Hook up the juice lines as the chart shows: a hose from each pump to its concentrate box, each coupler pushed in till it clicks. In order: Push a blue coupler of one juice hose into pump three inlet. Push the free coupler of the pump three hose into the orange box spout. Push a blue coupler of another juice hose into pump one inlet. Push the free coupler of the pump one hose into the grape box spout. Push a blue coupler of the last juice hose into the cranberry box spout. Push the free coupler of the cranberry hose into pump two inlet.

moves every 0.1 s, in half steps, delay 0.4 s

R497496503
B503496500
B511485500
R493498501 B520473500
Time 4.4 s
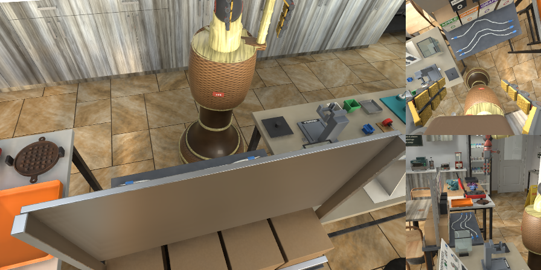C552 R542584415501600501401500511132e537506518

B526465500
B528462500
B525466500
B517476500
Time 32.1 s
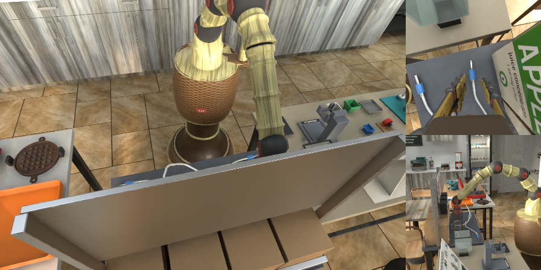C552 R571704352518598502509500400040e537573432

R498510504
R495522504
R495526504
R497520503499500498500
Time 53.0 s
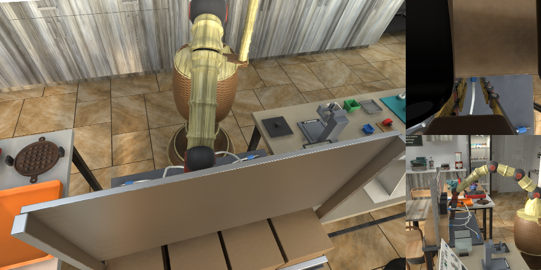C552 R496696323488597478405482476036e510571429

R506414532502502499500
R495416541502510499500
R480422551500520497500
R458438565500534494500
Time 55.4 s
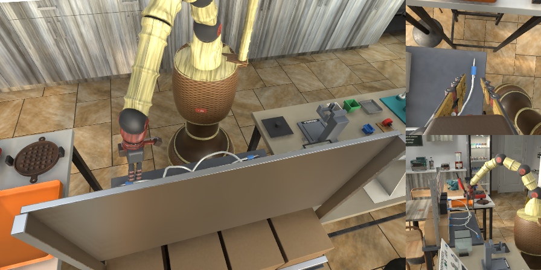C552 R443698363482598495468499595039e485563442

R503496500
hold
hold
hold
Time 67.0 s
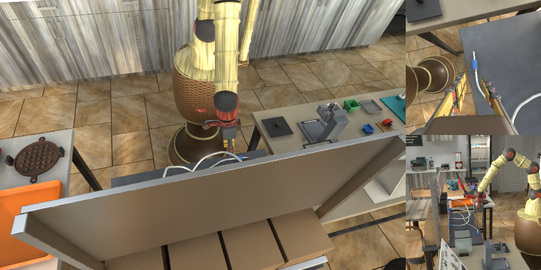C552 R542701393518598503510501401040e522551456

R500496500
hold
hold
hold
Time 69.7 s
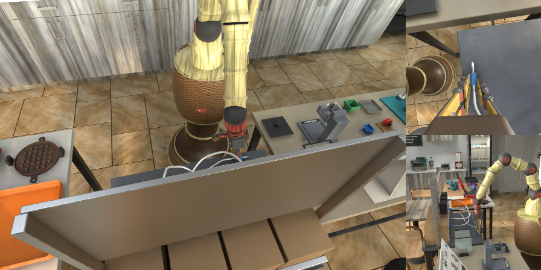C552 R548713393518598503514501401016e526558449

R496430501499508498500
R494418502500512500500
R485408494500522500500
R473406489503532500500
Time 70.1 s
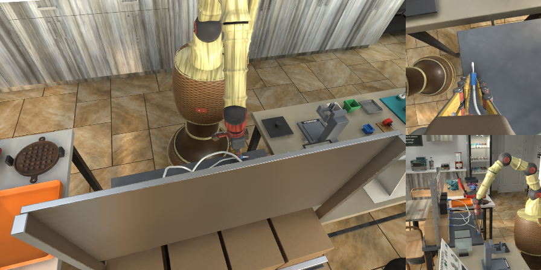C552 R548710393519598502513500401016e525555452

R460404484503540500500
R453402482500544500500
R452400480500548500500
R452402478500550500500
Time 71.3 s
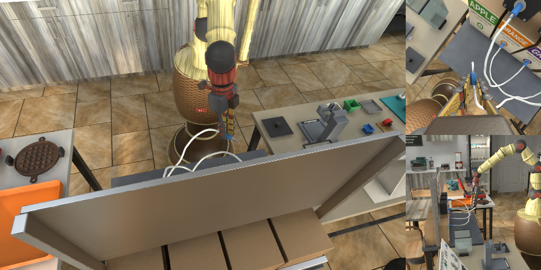C552 R525653377515598487432500426016e514534477

R466488403497538500500
R467502408496536501500
R477538436496526501500
R489566465496514501500
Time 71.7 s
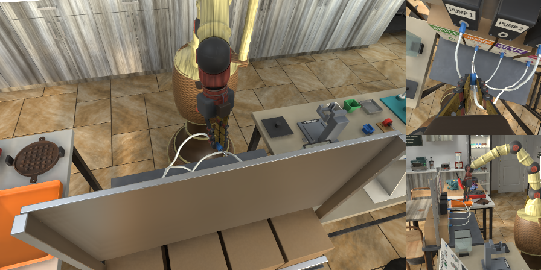C552 R518645359510598485413501450016e513537467

R500558479
R505526478
R504506486
Re499504477
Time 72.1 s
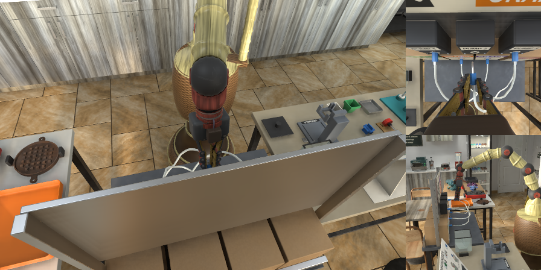C552 R512647340505598482404501474016e512546452

R498498504
hold
hold
R500498497503500500500
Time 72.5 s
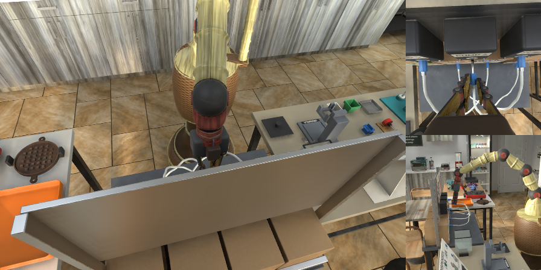C552 R512656335505598481403500476016e512550446

R502498493
R504498492503502500500
R501494492
R502494493
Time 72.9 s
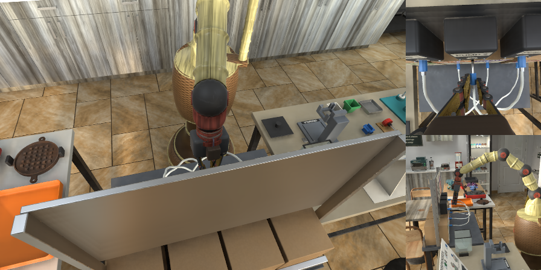C552 R512656335505598481403500476016e512550446

R501496492
R502496490
R501498489
R501498492
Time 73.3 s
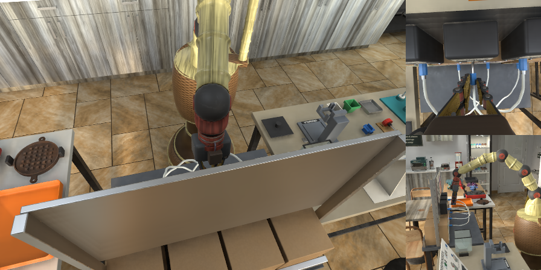C552 R513656332504598483403500477016e513552443

R501498492
R502496490497500500500
R502496487
R502496487497500500500
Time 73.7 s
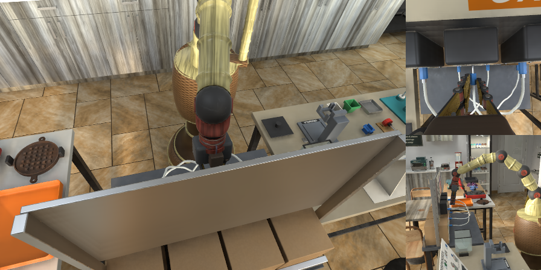C552 R513656330504598483403500477016e513554442

R501496489
R503494485496500498500
R503494482
R505494478494500500500
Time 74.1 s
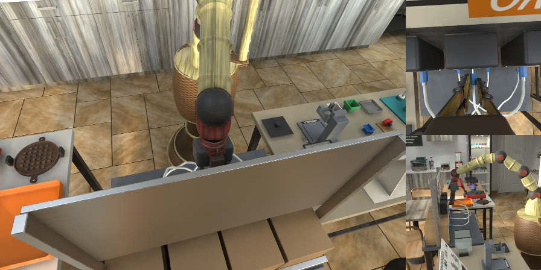C552 R514656328504598483403500477016e513555440

R505494478
R503494482
hold
hold
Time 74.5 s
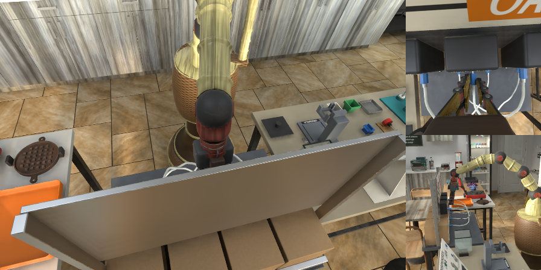C552 R514656327505598483403501477016e513557438

R500496497497500500500
R498498504500500500520
R498498507
R498498507500500500500
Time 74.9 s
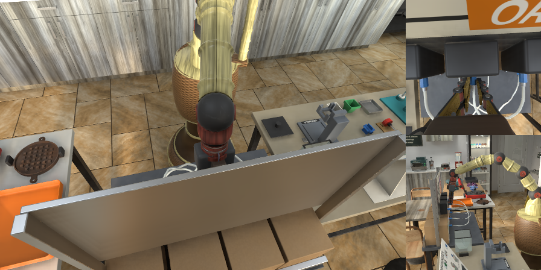C552 R515656325505598483403500477016e513558437

hold
hold
R497494505
hold
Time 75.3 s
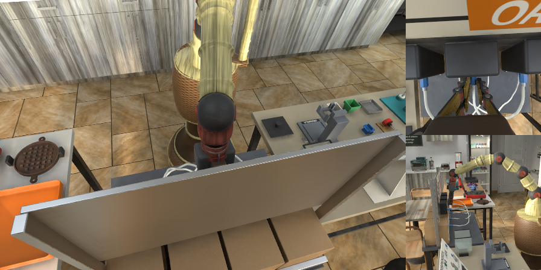C552 R515656325504598483403500477017e513557438

hold
R497494505
R494488518
R492478533500500500503
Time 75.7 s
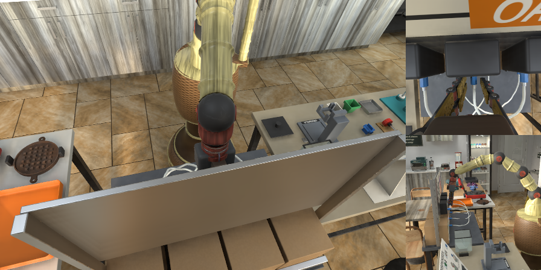C552 R515656326504598483403500477036e513557438

R487468553
R483460567500500500507
R481456574
R479454575500500500512
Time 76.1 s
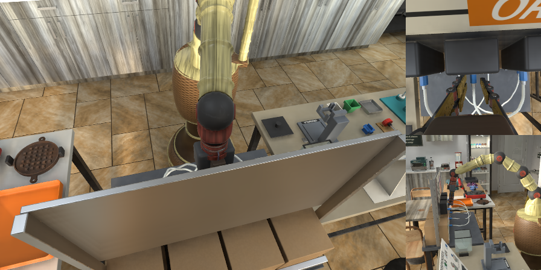C552 R514655328504599483403500477036e513554442

R478454576
R479452578500500500511
R481452576
R483456572502498499507
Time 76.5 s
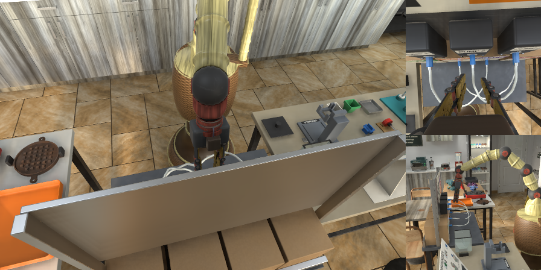C552 R511647342504598482403500477044e512543456

R486466554502498499500
R490478535
R494490518
R497494505
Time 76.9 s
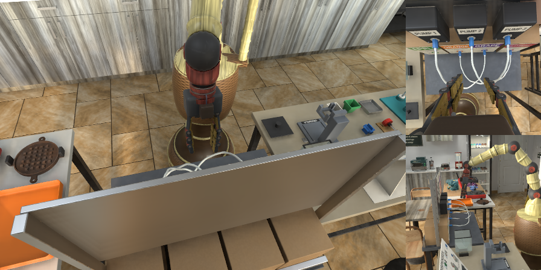C552 R506637359504598481403500476059e511534472

hold
hold
hold
hold
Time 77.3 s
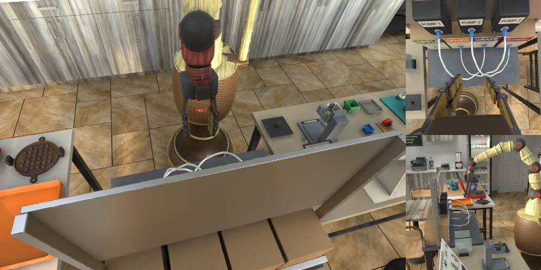C552 R505634365505598481403500476060e510532477

R498496504
hold
R497496503
hold
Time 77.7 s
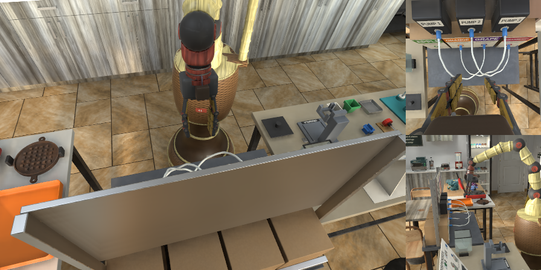C552 R505634365505598482403500476060e510532477

hold
R498496504
hold
hold
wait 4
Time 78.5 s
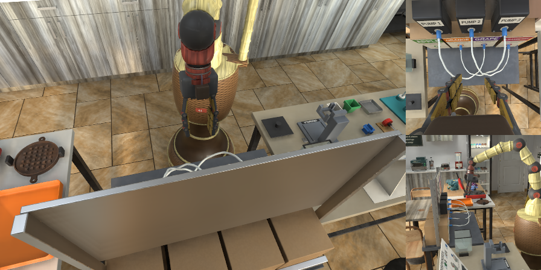C552 R505633365505598482403500476060e510532477

hold
hold
hold
hold
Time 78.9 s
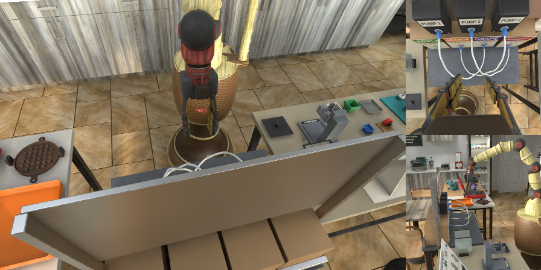C552 R505634365505598482403500476060e510532477

hold
hold
hold
hold
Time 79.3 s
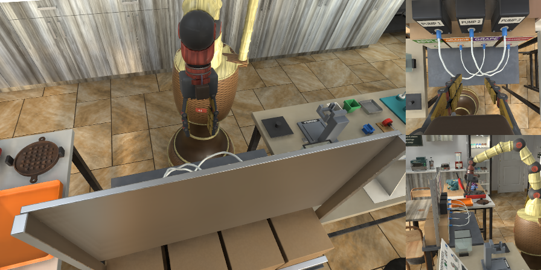C552 R505634365505598482403500476060e510532477

done
